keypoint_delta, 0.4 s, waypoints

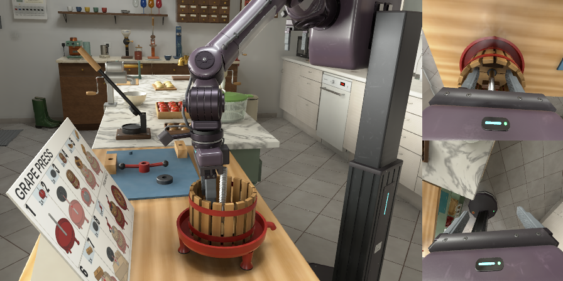R 385 105 1718, 0 100 0, 76 0 65, 110. L 4 366 730, 5 100 1, -16 0 99, 59. Base. Camera 500, 1 31 95, 100 -3 0

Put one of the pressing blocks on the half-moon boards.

R501500500499499500499500500 L497428512502500499502500499 B500500500
